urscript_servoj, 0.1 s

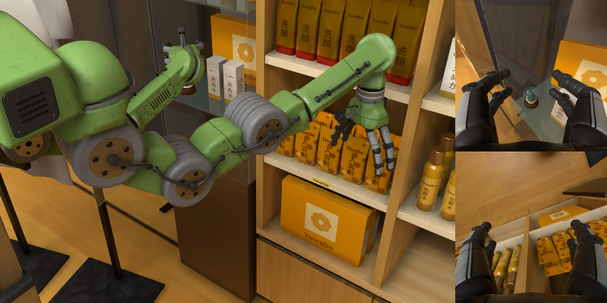R joints 20 49 43 17 127 138 37, 643 -402 968, 0 0 -100, 34 94 0, 126, tips 18 -74 147, 18 74 147, -18 74 147, -18 -74 147. L joints -13 19 34 60 92 81 -55, 746 258 1035, 68 70 -21, 72 -69 0, 68, tips 18 42 147, 18 -42 147, -18 -41 147, -18 41 147. Torso joints 643. Camera -274 -754 1638, 63 52 -57, 62 -78 -3
servoj([0.3493, 0.8580, 0.7447, 0.2888, 2.2229, 2.4156, 0.6486]) # right
rq_move(0) # right
set_thumb([0.018, -0.074, 0.147]) # right
set_index([0.018, 0.074, 0.147]) # right
set_middle([-0.018, 0.074, 0.147]) # right
set_ring([-0.018, -0.074, 0.147]) # right
servoj([-0.2305, 0.3375, 0.5979, 1.0509, 1.6076, 1.4057, -0.9606]) # left
rq_move(118) # left
set_thumb([0.018, 0.042, 0.147]) # left
set_index([0.018, -0.042, 0.147]) # left
set_middle([-0.018, -0.041, 0.147]) # left
set_ring([-0.018, 0.041, 0.147]) # left
set_torso([0.643])

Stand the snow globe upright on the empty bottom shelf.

servoj([0.3498, 0.8633, 0.7435, 0.2947, 2.2099, 2.4342, 0.6350]) # right
servoj([-0.2303, 0.3669, 0.5435, 1.1012, 1.6121, 1.4180, -0.9897]) # left
set_middle([-0.018, -0.042, 0.147]) # left
set_ring([-0.018, 0.042, 0.147]) # left
set_torso([0.617])
